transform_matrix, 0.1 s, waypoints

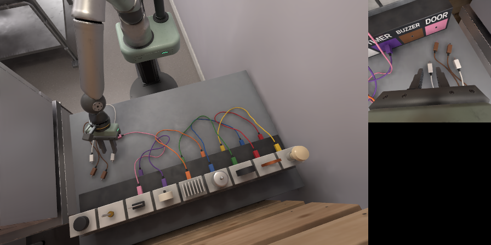R 619 -233 59, 50 -15 -85, -29 -96 0, 32. Camera 873 6 804, -35 10 -93, 29 96 0
matrix: 0.812 -0.293 0.505 0.619 -0.250 -0.956 -0.152 -0.233 0.527 -0.003 -0.850 0.059; gripper: 0.032

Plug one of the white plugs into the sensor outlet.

matrix: 0.808 -0.308 0.503 0.623 -0.263 -0.951 -0.160 -0.235 0.528 -0.003 -0.849 0.045
